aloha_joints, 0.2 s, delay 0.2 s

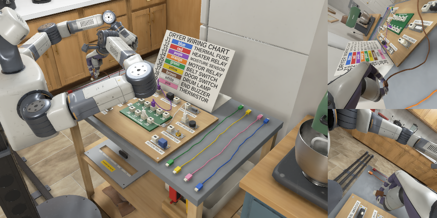R joints 102 18 -84 104 118 -61 -13, 373 105 163, -11 -1 -99, -16 99 1, 4, tips 16 33 124, 16 59 125, 6 45 63, -10 43 57, -22 41 51. L joints 95 50 -84 76 113 -65 -64, 661 258 138, 33 5 -94, -16 99 -1, 3, tips 15 -34 124, 16 -60 125, 7 -44 63, -10 -42 56, -22 -42 51. Torso joints 602. Base. Camera -27 -1065 789, 46 68 -57, 82 -57 -2
[1.665, 0.874, -1.466, 1.322, 1.973, -1.139, -1.125, 0.03, 0.015, -0.034, 0.124, 0.016, -0.060, 0.125, 0.007, -0.044, 0.063, -0.010, -0.042, 0.056, -0.022, -0.042, 0.051, 1.779, 0.309, -1.462, 1.808, 2.054, -1.073, -0.223, 0.04, 0.016, 0.033, 0.124, 0.016, 0.059, 0.125, 0.006, 0.045, 0.063, -0.010, 0.043, 0.057, -0.022, 0.041, 0.051, 0.602, 0.000, 0.000, 0.000]

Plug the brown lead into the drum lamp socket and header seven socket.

[1.721, 0.781, -1.470, 1.268, 2.117, -1.388, -0.901, 0.00, 0.016, -0.046, 0.120, 0.017, -0.049, 0.122, 0.007, -0.044, 0.063, -0.011, -0.042, 0.056, -0.021, -0.041, 0.052, 1.806, 0.602, -1.472, 2.048, 1.863, -1.009, -0.341, 0.00, 0.017, 0.045, 0.120, 0.018, 0.048, 0.121, 0.006, 0.045, 0.063, -0.010, 0.043, 0.056, -0.022, 0.042, 0.052, 0.603, 0.000, 0.000, 0.000]
